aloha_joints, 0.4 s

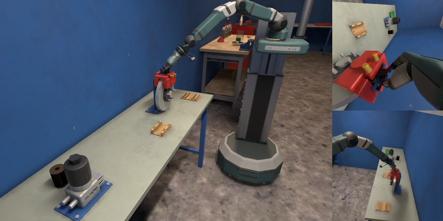R joints 55 64 65 -1 -56, 497 -647 286, -17 -62 -77, 97 -23 -3, 7, tips 16 30 125, 16 60 126, 7 45 63. Torso joints 809. Base. Camera 1719 -198 671, -83 -30 -46, -34 94 -1
[0.951, 1.122, 1.139, -0.010, -0.974, 0.08, 0.016, 0.030, 0.125, 0.016, 0.060, 0.126, 0.007, 0.045, 0.063, 0.809, 0.000, 0.000, 0.000]

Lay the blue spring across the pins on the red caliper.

[0.951, 1.123, 1.139, -0.010, -0.974, 0.20, 0.016, 0.024, 0.125, 0.014, 0.070, 0.125, 0.007, 0.045, 0.067, 0.809, 0.000, 0.000, 0.000]
